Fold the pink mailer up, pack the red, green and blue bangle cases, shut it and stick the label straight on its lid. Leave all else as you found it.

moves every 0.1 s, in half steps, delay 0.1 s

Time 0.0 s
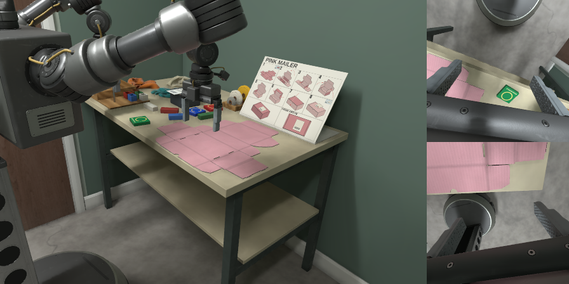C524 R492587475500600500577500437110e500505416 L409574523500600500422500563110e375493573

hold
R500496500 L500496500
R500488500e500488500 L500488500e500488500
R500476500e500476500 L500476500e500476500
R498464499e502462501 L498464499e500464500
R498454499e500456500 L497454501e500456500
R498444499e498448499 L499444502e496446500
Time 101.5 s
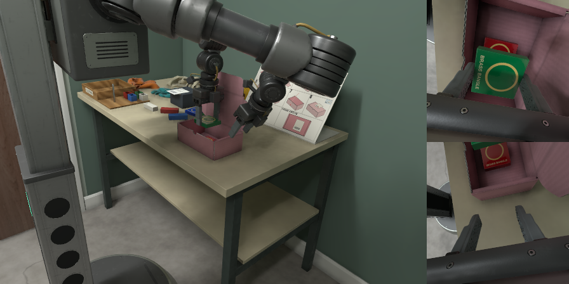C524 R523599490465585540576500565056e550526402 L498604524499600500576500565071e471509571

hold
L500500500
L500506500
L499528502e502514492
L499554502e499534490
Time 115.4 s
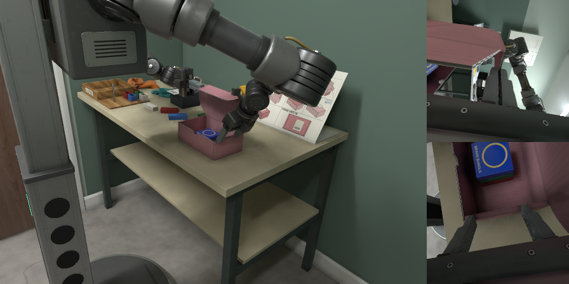C524 R515609501466584542577499564072e547534413 L492578544563499423488401492002e400534611

L521534507563498427500
L523528508556498435500
L522522505547498448500
L513512501520498479500
L505500491492500511510
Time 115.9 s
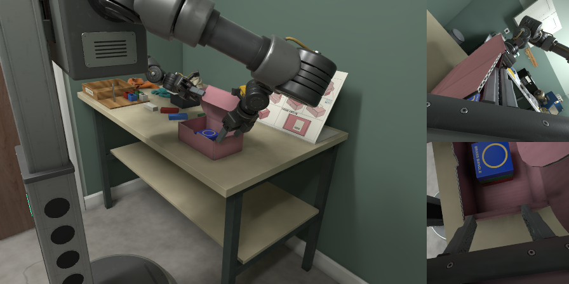C524 R515609501466584542577499564072e547535413 L495584546564499423440437450002e406536609

L497488485461500547500e488494505
L490478485444500569518e479490509
L474472511438500576500e455480516
L453476540442498569506e432476520
L441490566443492567500e420478518
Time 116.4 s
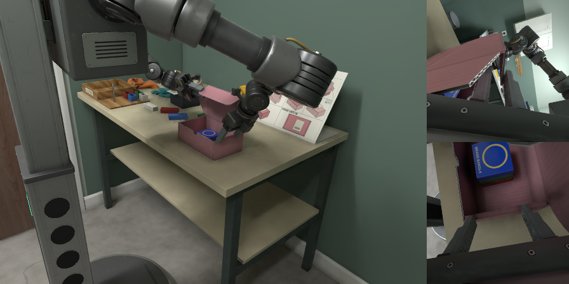C524 R515609501466584542577499564072e547535413 L493581545564500423468409473020e402535611

L443506576440486572500
L447518580436482579500
L458522577437480582530
L490526568440484584500
L527530556443488587500
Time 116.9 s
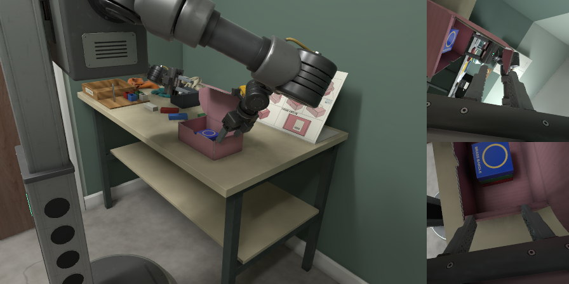C524 R515609501466584542577499564072e547535413 L479582562572505430528407522040e382530613

L554532548445490588500e545488506
L562532545444490590500e561488506
L562528545444490590500
L558528536448492586500
L555526503463494564500
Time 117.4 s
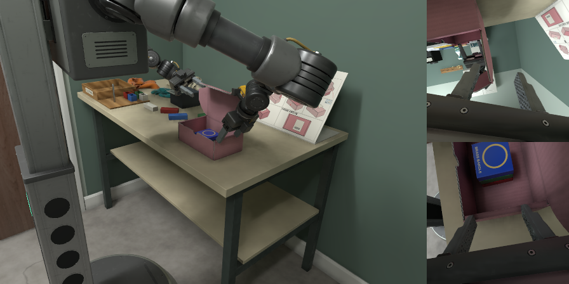C524 R515609501466584542577499564072e547535413 L489589574567524430574468559056e391528614

L549522465478496536500
L517516448
L487506454
L469500460
L473498458500500500500
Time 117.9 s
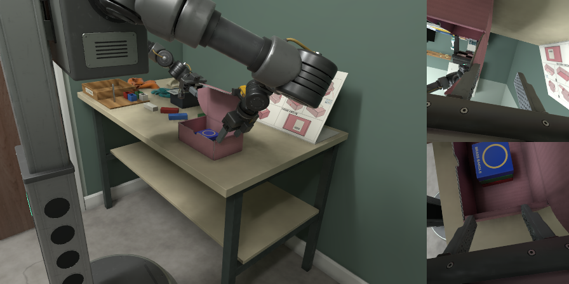C524 R515609501466584542577499564072e547535413 L497593568561531427576503564056e400531613

L486498451
L496498445
L507500445e514506496
L515500447
L523500458
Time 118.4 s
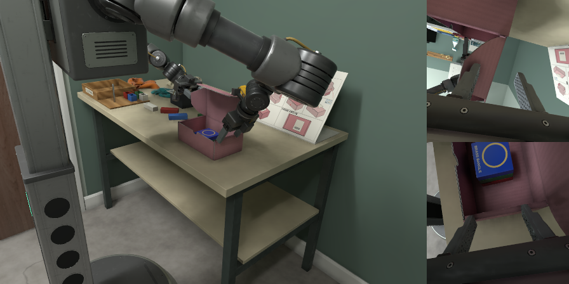C524 R515609501466584542576499565072e547535414 L492593558561531427576503565056e397532613

L527500467499500502496
L532500474
L537502479500500500480
L535502483
L529502489500500500468
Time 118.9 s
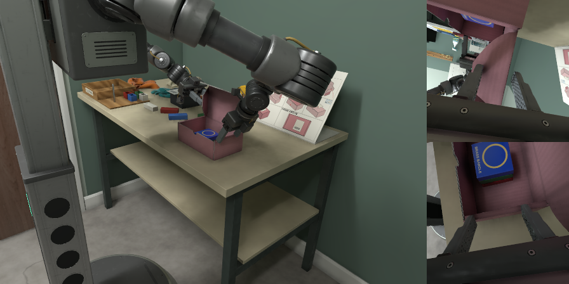C524 R515609501466584542576499565072e547535414 L499593549560531426577503564040e404534611

L518500487
L508500489
hold
L499502493500500500532
L494502499
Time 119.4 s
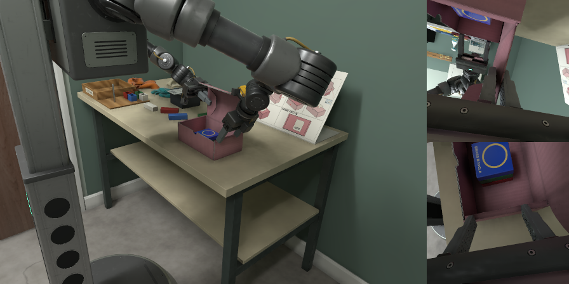C524 R515609501466584542576499565072e547535414 L502592546560531427577502564008e407535610

L484502509500498500540
L466502529499498502528
L453502545
L446502557
L450502562
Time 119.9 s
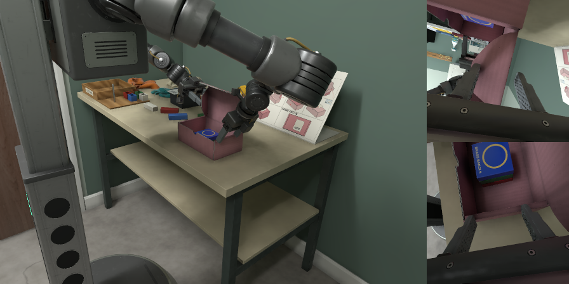C524 R515609501465584542576499565072e547535414 L497593550561531427576503565056e401534611

L469500544
hold
L501502503
hold
hold
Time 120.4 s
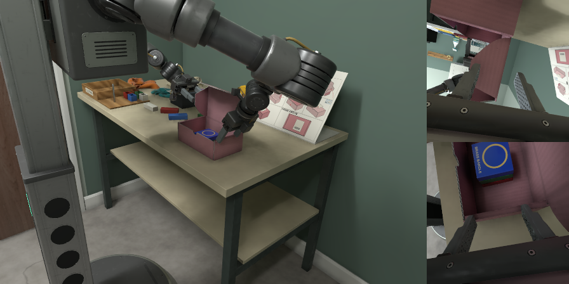C524 R515609501466584542576499565072e547535414 L490592559561531427576503565056e394531613

hold
hold
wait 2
R503494490497502501484 L483514489518502512516e503472511
R514472478503504504500 L463528475536502526500e507452517
R537460457518504517500 L449532468547504535500
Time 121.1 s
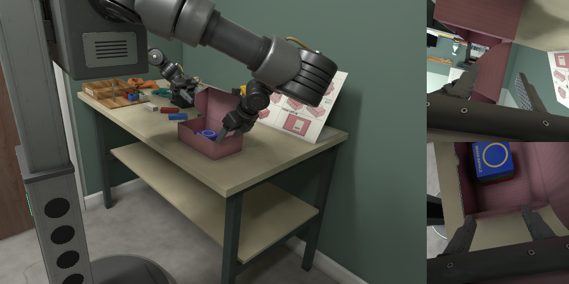C524 R515608500465584541577500564072e547534413 L488595558558539429577502564067e395530614

R562460436534502530500 L448532462550504539500
R584468443544500536500 L461534454551504540500
R596468475546500537500 L480538448548502538500
R600472525542500532500 L499544456539502528500
R599476566535500528500 L508548468526500519500
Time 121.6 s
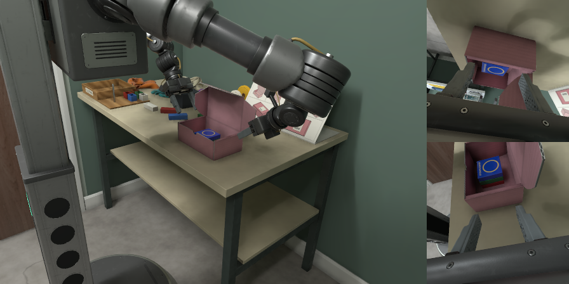C524 R532599491448558563577500563056e545532394 L479603547539579452577500563072e405520615

R590478590531500526500 L510540482512500511500
R575476591528500524500 L503528490
R528476582520500518500 L501518498
R483480568 L499520497
R470490543
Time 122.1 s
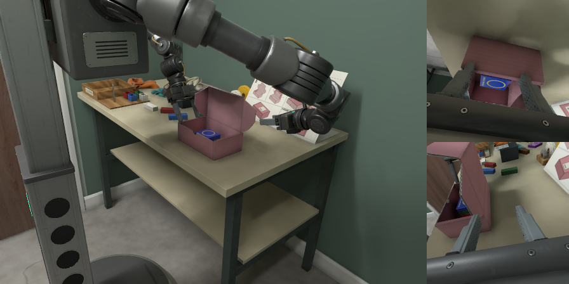C524 R548594510439531573577500564056e547535419 L480609544534584458577500563072e417523612

R488498518500502500500
hold
R502502501
hold
hold
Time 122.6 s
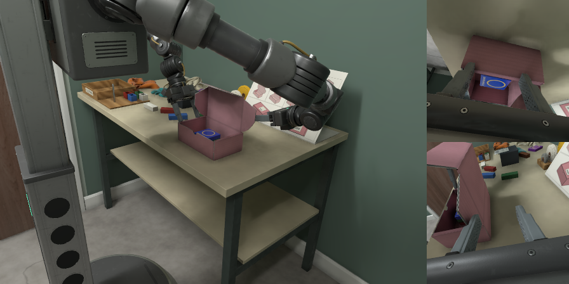C524 R545593514440531574578500563056e546537420 L480609544535584458577500563072e416523612

R487502491
R469504481499498502500
R457504479
R453500486e492512457
R452500496e491512463
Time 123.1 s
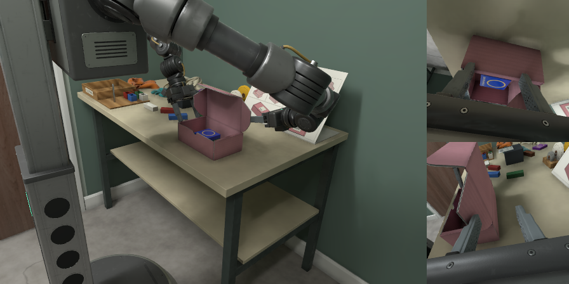C524 R539593511439531573577501564056e545539414 L480609544535584458577500563072e416523612

R450500504 L499520497
R453500515
R455500523
R466500529
R473500533499500502496
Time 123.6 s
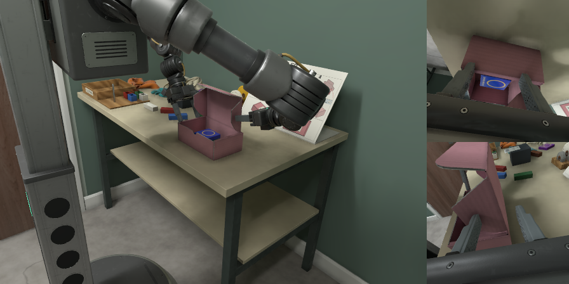C524 R528593513439531573577501564056e543543409 L480609544534584458578500563072e416523612

R480500537
R485502540500500500480
R491502536
R494502528500502500469
R492502518
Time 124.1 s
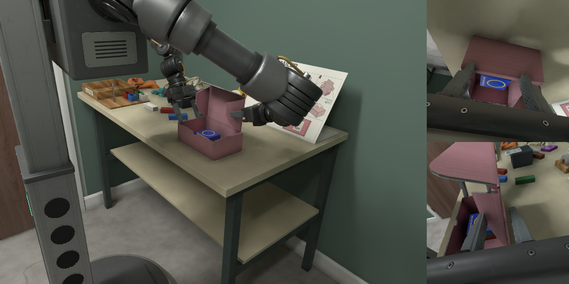C524 R523593521439531573577501564030e542545414 L481609544535584458578500563072e416523612

R490502510
hold
R496500503502500501532
R501500494
R508502482500500500540
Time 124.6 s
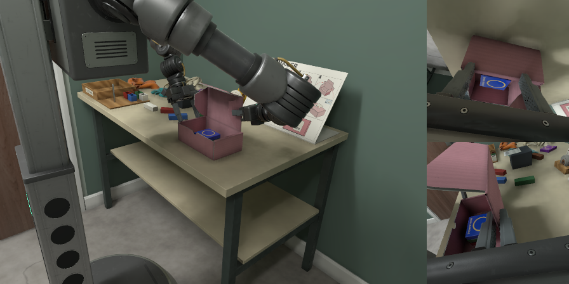C524 R522593522439531573577501564015e541546415 L481609544534584458578500563072e416523612

R529502455500500500534
R546498432498500499528
R552476430492500493500
R543446446487500486500
R524412470479500477500
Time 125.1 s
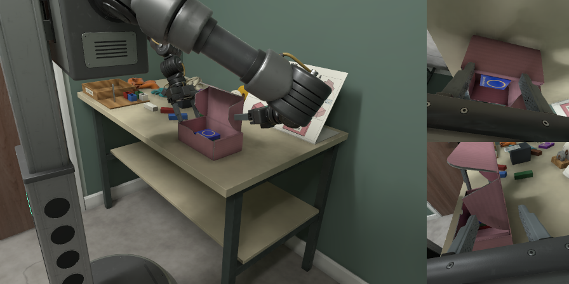C524 R529590510440535572577500563064e543542406 L481609544534584458578500563072e416523612

R502396488471500473496e537410479
R482392515465498472500
R468410537461496476500
R452444567457496483500
R438476589456496489500
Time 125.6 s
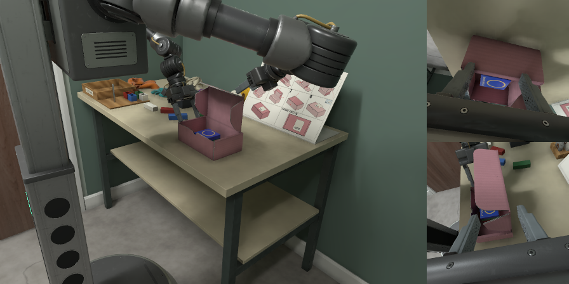C524 R527566511450564559577501564060e551522406 L481609544534584458578500563072e416523612

R431498601455496496500
R431504601456496497500
R438516592461496497500
R446526578467496498500e452460649
R468522546480498498500e467470589
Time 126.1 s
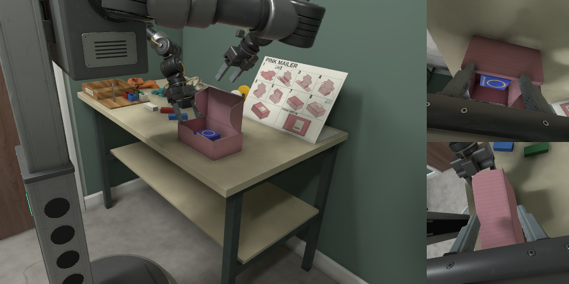C524 R510567534452582530575521563060e549510448 L481609544535584458578500563072e416523612

hold
hold
hold
R504502500
hold
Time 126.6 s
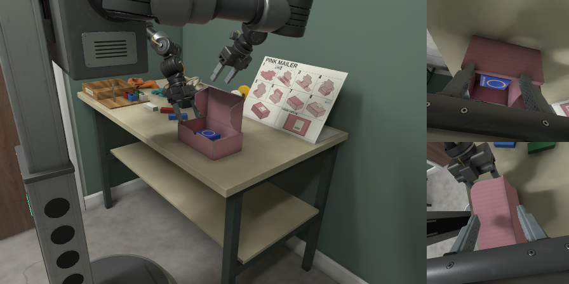C524 R507568538452584525575524562060e545506459 L481609544534584458578500563072e416523612

R503502504
R504504505
hold
hold
hold
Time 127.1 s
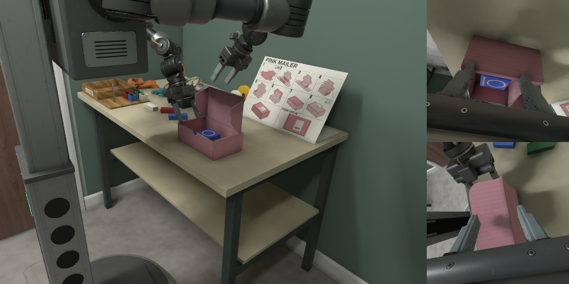C524 R508569538452584526575524562060e545507460 L481609544535584458578500563072e416523612

R496540495
R487574486
R471578470
R459548462
R452540458503500495500
